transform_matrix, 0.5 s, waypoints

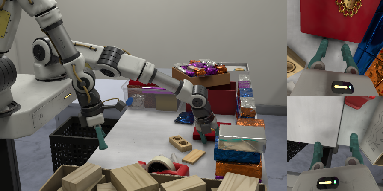R 351 -110 134, 19 7 -98, 39 -92 1, 72. L 661 195 23, 24 29 -93, 97 0 25, 35. Camera 710 -1063 605, -22 92 -31, 97 22 -2
right matrix: 0.900 0.392 0.190 0.351 0.385 -0.920 0.075 -0.110 0.204 0.006 -0.979 0.134; gripper: 0.072
left matrix: -0.073 0.969 0.238 0.661 0.956 0.000 0.295 0.195 0.285 0.249 -0.926 0.023; gripper: 0.035

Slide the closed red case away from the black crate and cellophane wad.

right matrix: 0.900 0.392 0.190 0.350 0.385 -0.920 0.074 -0.109 0.204 0.006 -0.979 0.133
left matrix: -0.072 0.969 0.238 0.662 0.956 -0.001 0.294 0.242 0.285 0.249 -0.926 0.024
